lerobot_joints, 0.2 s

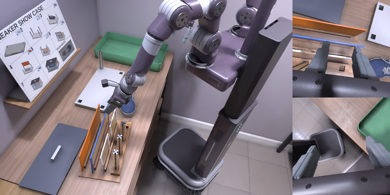R joints -11 10 41 108 60 30 54, 351 -31 280, -2 43 -90, 99 -12 -7, 94. L joints 77 11 70 75 90 19 54, 226 584 214, 40 30 -86, 61 -79 1, 46. Torso joints 871. Base. Camera -346 988 993, 46 -52 -71, -70 -71 7
{"right_j1.pos": -11.5, "right_j2.pos": 10.2, "right_j3.pos": 41.1, "right_j4.pos": 108.3, "right_j5.pos": 60.1, "right_j6.pos": 29.7, "right_j7.pos": 53.6, "right_grip.pos": 100, "left_j1.pos": 77.0, "left_j2.pos": 11.3, "left_j3.pos": 69.8, "left_j4.pos": 74.9, "left_j5.pos": 90.4, "left_j6.pos": 19.1, "left_j7.pos": 54.4, "left_grip.pos": 49, "t1.pos": 870.9, "forward.pos": 0.0, "left.pos": 0.0, "turn_left.pos": 0.0}

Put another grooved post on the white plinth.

{"right_j1.pos": -11.5, "right_j2.pos": 10.2, "right_j3.pos": 41.1, "right_j4.pos": 108.4, "right_j5.pos": 60.1, "right_j6.pos": 29.7, "right_j7.pos": 53.7, "right_grip.pos": 100, "left_j1.pos": 85.3, "left_j2.pos": 17.1, "left_j3.pos": 64.6, "left_j4.pos": 74.2, "left_j5.pos": 83.6, "left_j6.pos": 21.6, "left_j7.pos": 54.3, "left_grip.pos": 49, "t1.pos": 870.9, "forward.pos": 0.0, "left.pos": 0.0, "turn_left.pos": 0.0}
